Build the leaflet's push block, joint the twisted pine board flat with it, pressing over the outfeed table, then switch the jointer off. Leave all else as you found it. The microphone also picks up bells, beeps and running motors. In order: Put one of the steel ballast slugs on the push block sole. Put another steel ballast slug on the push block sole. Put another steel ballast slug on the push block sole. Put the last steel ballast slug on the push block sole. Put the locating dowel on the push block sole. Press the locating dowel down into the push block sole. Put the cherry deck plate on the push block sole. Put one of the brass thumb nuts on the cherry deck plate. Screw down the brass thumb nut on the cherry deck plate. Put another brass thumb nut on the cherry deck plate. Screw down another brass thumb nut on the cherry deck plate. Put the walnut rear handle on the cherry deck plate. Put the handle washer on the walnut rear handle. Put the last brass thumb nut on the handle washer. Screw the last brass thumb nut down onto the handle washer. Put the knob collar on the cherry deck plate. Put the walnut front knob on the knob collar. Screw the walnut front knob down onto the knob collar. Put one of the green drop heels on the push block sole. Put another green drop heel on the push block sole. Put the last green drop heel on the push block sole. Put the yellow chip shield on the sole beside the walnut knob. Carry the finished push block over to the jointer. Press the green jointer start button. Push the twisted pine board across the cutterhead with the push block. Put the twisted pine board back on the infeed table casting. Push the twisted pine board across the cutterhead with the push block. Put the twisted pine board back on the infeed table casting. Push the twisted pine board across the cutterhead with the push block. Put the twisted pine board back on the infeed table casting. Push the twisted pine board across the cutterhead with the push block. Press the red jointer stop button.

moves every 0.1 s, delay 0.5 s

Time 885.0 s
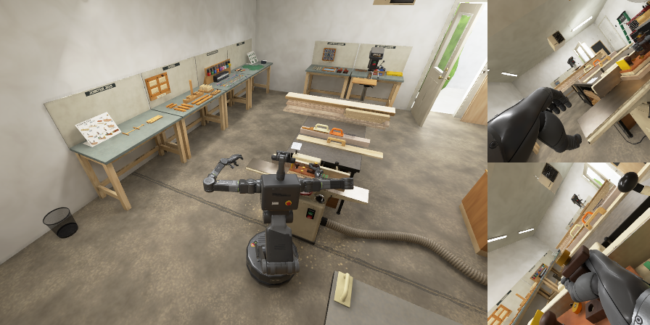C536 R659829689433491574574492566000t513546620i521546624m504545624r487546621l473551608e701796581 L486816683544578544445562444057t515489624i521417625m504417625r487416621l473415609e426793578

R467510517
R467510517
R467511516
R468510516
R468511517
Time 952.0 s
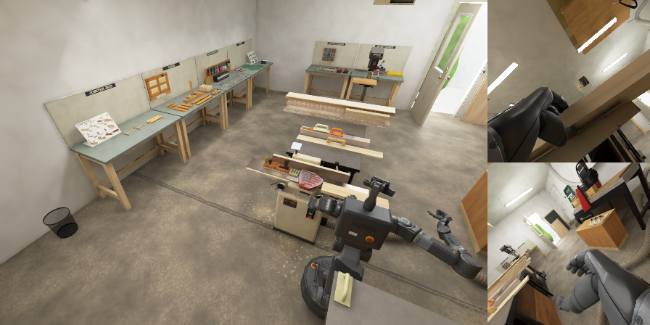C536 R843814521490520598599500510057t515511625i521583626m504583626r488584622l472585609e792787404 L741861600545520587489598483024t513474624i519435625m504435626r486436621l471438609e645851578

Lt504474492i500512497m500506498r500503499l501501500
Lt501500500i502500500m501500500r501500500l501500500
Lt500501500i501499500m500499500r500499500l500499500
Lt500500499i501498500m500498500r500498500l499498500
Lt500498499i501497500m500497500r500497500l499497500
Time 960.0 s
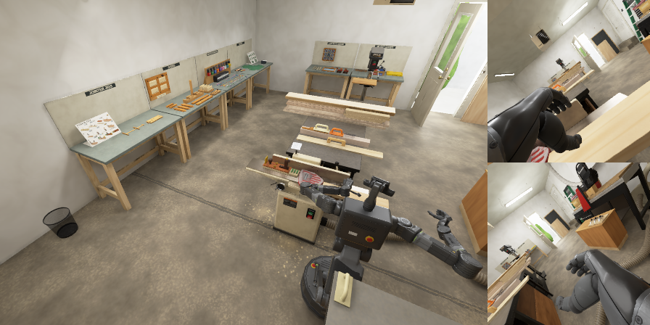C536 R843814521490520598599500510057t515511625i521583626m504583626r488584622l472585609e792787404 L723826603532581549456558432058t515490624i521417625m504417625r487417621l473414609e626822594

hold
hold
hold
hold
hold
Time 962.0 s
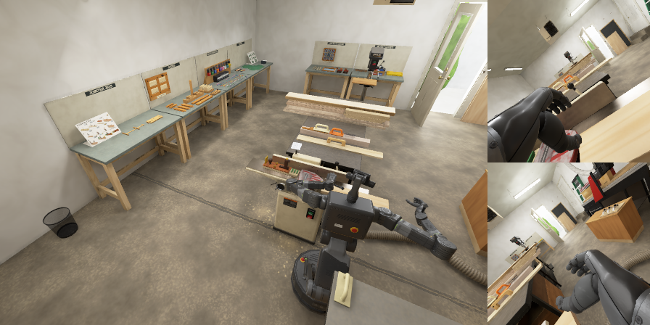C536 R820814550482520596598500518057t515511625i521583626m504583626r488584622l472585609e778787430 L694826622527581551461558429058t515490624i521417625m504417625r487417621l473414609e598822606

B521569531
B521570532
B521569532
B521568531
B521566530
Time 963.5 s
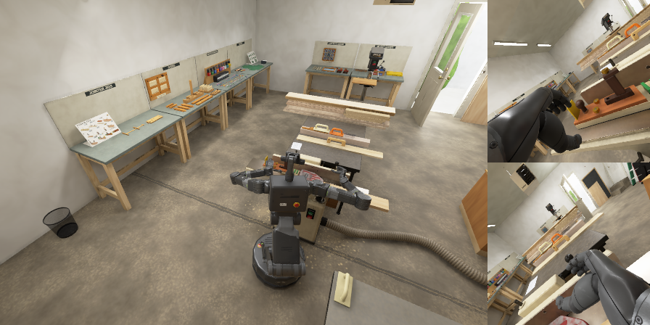C536 R702814651451520585587500550057t515511625i521583626m504583626r488584622l472585609e704787521 L558826678509581558487558420058t515490624i521417625m504417625r487417621l473414609e477822630

B503509504
hold
hold
hold
hold
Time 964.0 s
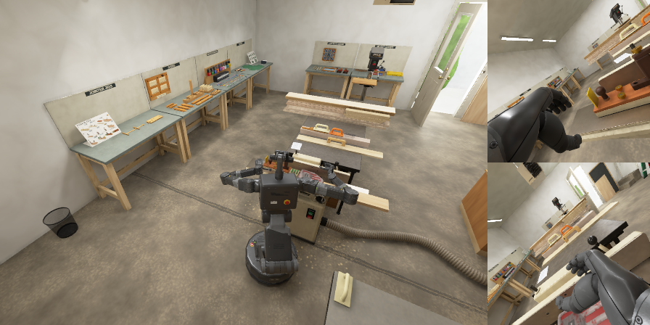C536 R681814663447520583584500554057t515511625i521583626m504583626r488584622l472585609e689787535 L536826682506581558491558419058t515490624i521417625m504417625r487417621l473414609e455822630

hold
hold
hold
hold
hold
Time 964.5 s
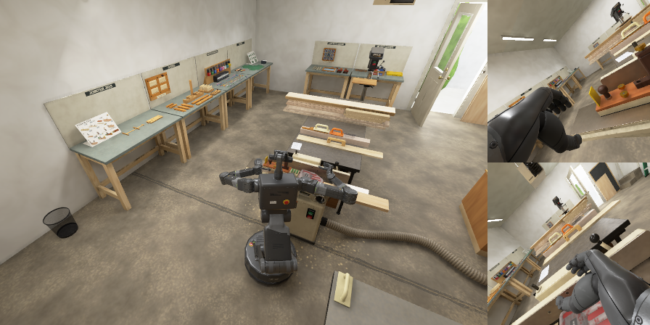C536 R680814664447519582584500554057t515511625i521583626m504583626r488584622l472585609e687787536 L535826682506581558491558419058t515490624i521417625m504417625r487417621l473414609e453822630

hold
hold
hold
hold
hold
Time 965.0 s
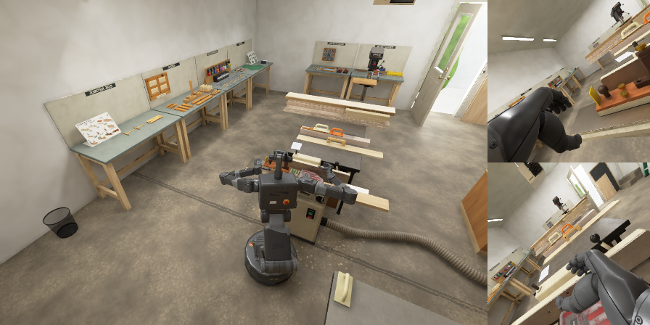C536 R679814664447520582584500554057t515511625i521583626m504583626r488584622l472585609e687787536 L535826682506581558491558419058t515490624i521417625m504417625r487417621l473414609e453822630

hold
hold
hold
hold
hold
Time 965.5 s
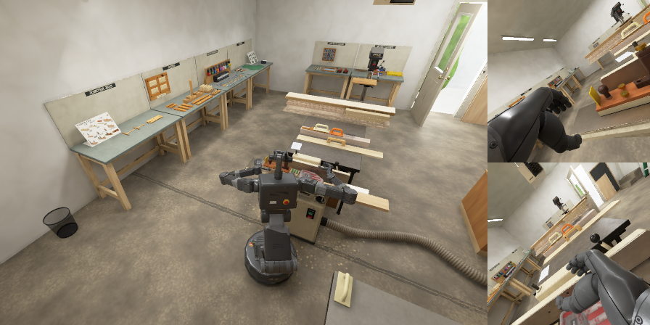C536 R679814664447520582584500554057t515511625i521583626m504583626r488584622l472585609e687787536 L535826682506581558491558419058t515490624i521417625m504417625r487417621l473414609e453822630

hold
hold
hold
hold
hold
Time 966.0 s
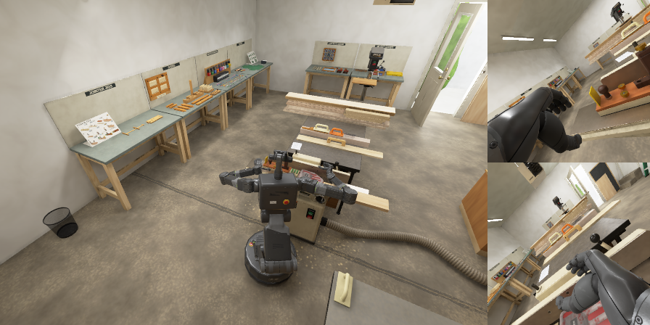C536 R679814664447520582584500554057t515511625i521583626m504583626r488584622l472585609e687787536 L535826682506581558491558419058t515490624i521417625m504417625r487417621l473414609e453822630

hold
hold
hold
hold
hold
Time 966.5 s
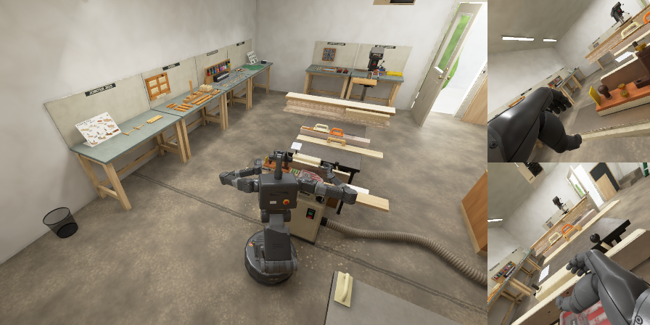C536 R679814664447520582584500554057t515511625i521583626m504583626r488584622l472585609e687787536 L535826682506581558491558419058t515490624i521417625m504417625r487417621l473414609e453822630

hold
hold
hold
hold
hold
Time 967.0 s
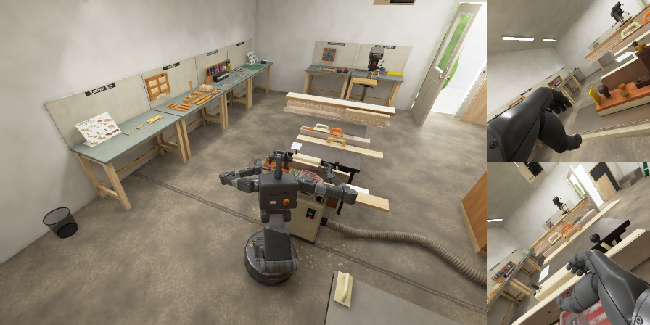C536 R679814664447520582584500554057t515511625i521583626m504583626r488584622l472585609e687787536 L535826682506581558491558419058t515490624i521417625m504417625r487417621l473414609e453822630

hold
hold
hold
hold
hold
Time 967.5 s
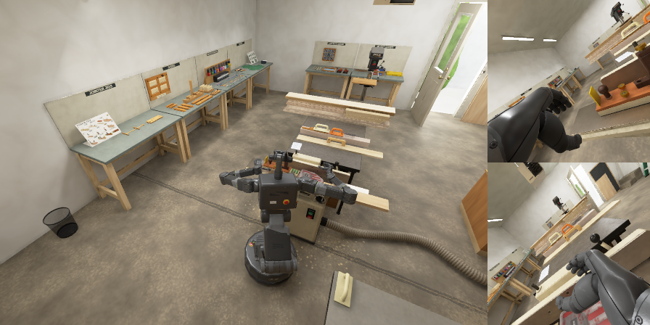C536 R679814664447520582584500554057t515511625i521583626m504583626r488584622l472585609e687787536 L535826682506581558491558419058t515490624i521417625m504417625r487417621l473414609e453822630

Le502504499
Le506518496
Le512532492
Le517539489
Le520538488
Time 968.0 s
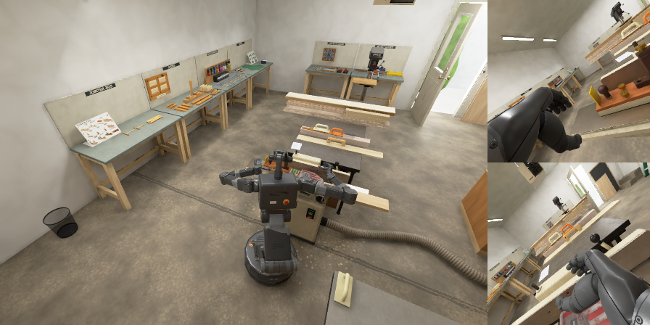C536 R679814664447520582584500554057t515511625i521583626m504583626r488584622l472585609e687787536 L535826682506581558491558419058t515490624i521417625m504417625r487417621l473414609e453822630

Le522538487
Le526538486
Le529537485
Le532535484
Le535533483
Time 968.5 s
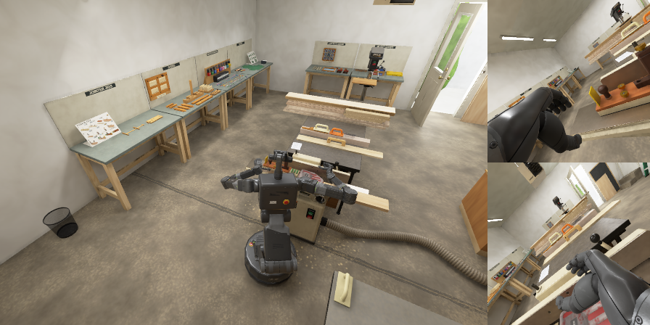C536 R679814664447520582584500554057t515511625i521583626m504583626r488584622l472585609e687787536 L535826682506581558491558419058t515490624i521417625m504417625r487417621l473414609e457832627

Le538531483
Le541529482
Le544525482
R496499502 L496500502501501500500e535520482
R491501505 L489501503502503499500e509511482
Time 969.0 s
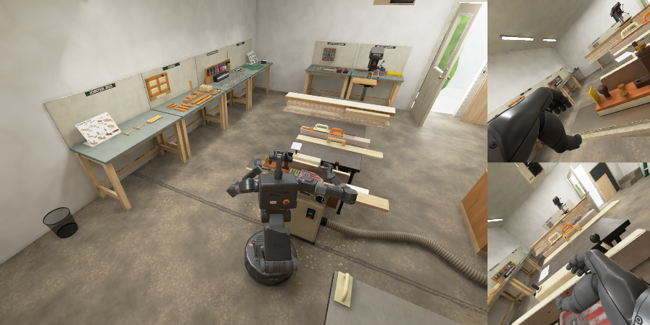C536 R679814664447520582584500554057t515511625i521583626m504583626r488584622l472585609e687787536 L535826682506581558491558419058t515490624i521417625m504417625r487417621l473414609e470851620

R481503510501499501500 L476504507504506498500
R467506516502498501500 L461506511506510496500
R456509522502497501500 L449509514508514495500
R451511526502497502500 L444508515509516494500
R450511527502497502500 L444506514508517495500
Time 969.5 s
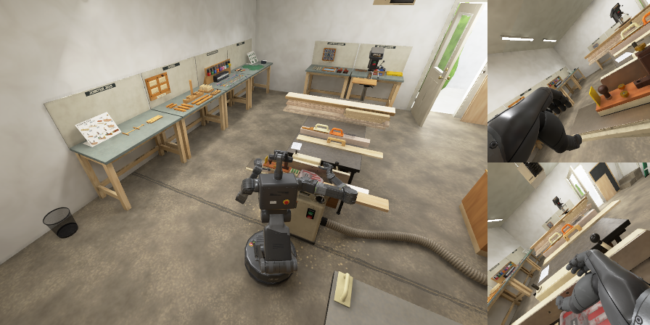C536 R679814664447519582584500554057t515511625i521583626m504583626r488584622l472585609e687787536 L534826682507581558491559419058t515490624i521417625m504417625r487417621l473414609e489864611

R450512526502497502500 L449500509506517496500
R451511525502497502500 L455492503503516498500
R454510524502497502500 L461484497500516501500e441433483
R456510523502497501500 L466479493497515504500e461446492
R454511524502497501500 L468476490495516506500e479467499
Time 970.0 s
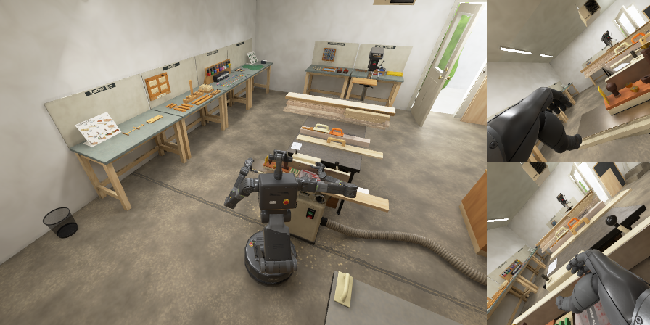C536 R660818674443515581582500558057t515511625i521583626m504583626r488584622l472585609e693787551 L513829688525573564479568430058t515490624i521417625m504417625r487417621l473414609e465862593

R451511525502497502500 L472475489495516506500
R451511525502497502500e485517563 L478480490496514505500
R456509523502498502500 L486486493497510503500
R466506517502498501500 L493493496
R478505511
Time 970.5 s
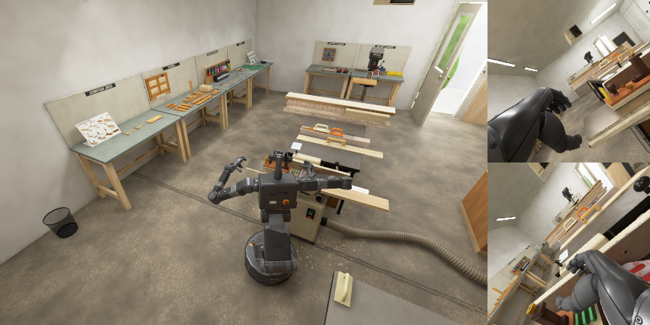C536 R637824686438511578579500562057t515511625i521583626m504583626r488584622l472585609e697794579 L493824688540573555460568439058t515490624i521417625m504417625r487417621l473414609e434834582

R490502505
hold
hold
hold
hold
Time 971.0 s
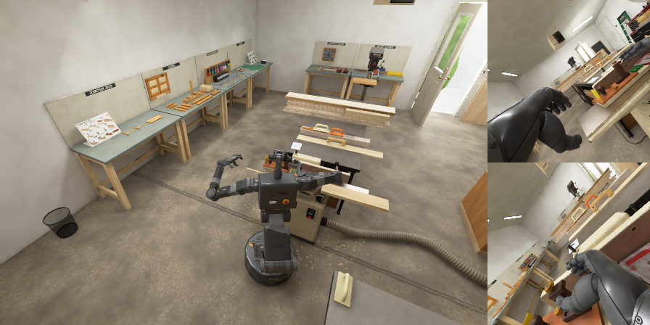C536 R616828697435507576576500565057t515511625i521583626m504583626r487584622l472585609e691802607 L484817685544578544445562444058t515490624i521417625m504417625r487417621l473414609e430828584

hold
hold
R502500500 L501499499
hold
L501498499
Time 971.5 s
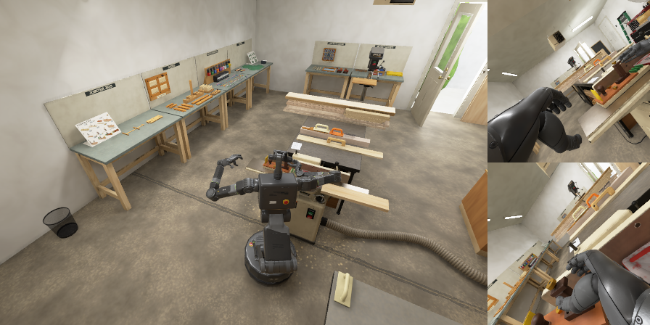C536 R614829698435506576576500565057t515511625i521583626m504583626r487584622l472585609e689803611 L484817684544578544445562444058t515490624i521417625m504417625r487417621l473414609e430828584

hold
L501499499
hold
hold
L500499500
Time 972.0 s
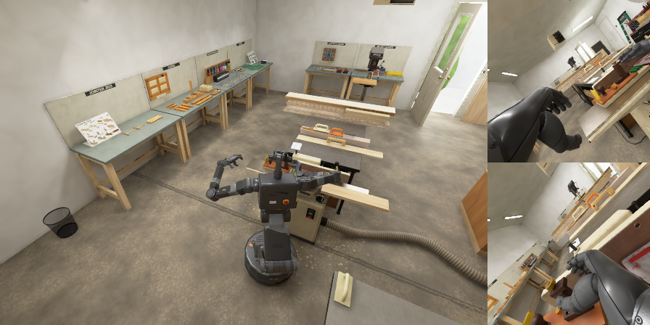C536 R615829698435506576576500565057t515511625i521583626m504583626r487584622l472585609e690803610 L485817684544578544446562444058t515490624i521417625m504417625r487417621l473414609e430828584

hold
hold
hold
hold
hold
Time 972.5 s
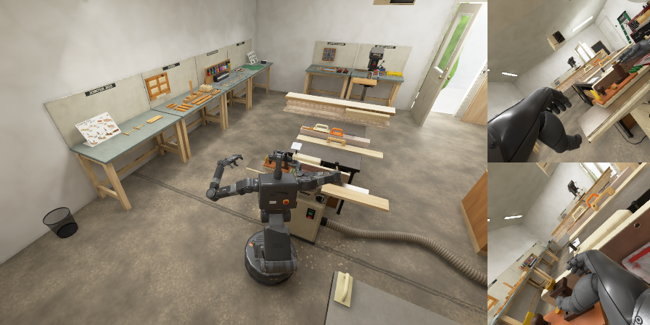C536 R615829698435507576576500565057t515511625i521583626m504583626r487584622l472585609e690803610 L485817684544578544445562444058t515490624i521417625m504417625r487417621l473414609e430828584

Re500506497
Re501509495
Re501512493
Re501513493
Re500513493
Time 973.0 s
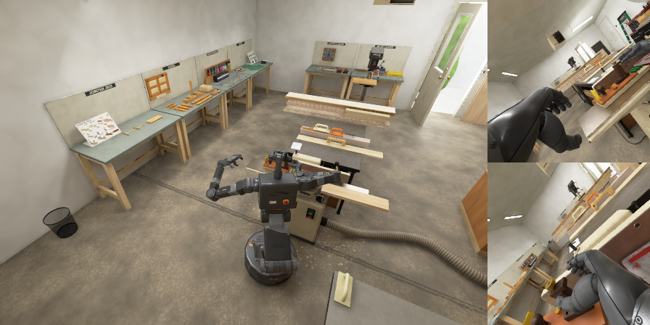C536 R615829698435507576576500565057t515511625i521583626m504583626r487584622l472585609e690803610 L485817684544578544446562444058t515490624i521417625m504417625r487417621l473414609e430828584

Re500513493
R500499500e500513493
Re500510495
hold
hold
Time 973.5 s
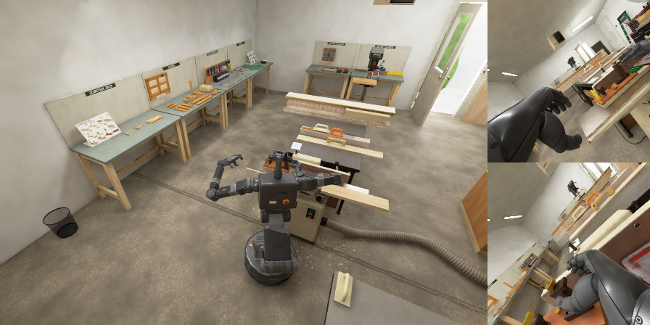C536 R615829698435507576576500565057t515511625i521583626m504583626r487584622l472585609e690808608 L485817684544578544446562444058t515490624i521417625m504417625r487417621l473414609e430828584

hold
hold
hold
hold
hold
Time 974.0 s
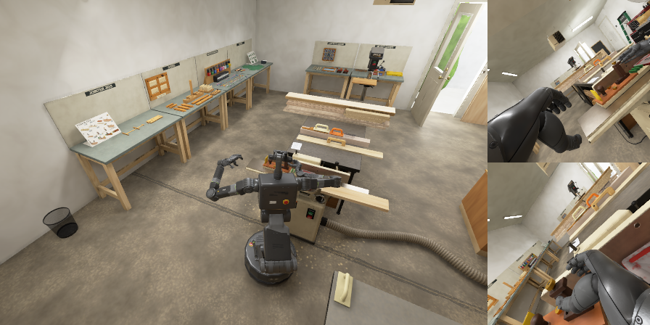C536 R615829698435507576576500565057t515511625i521583626m504583626r487584622l472585609e690813605 L485817684544578544446562444058t515490624i521417625m504417625r487417621l473414609e430828584

hold
hold
hold
hold
hold
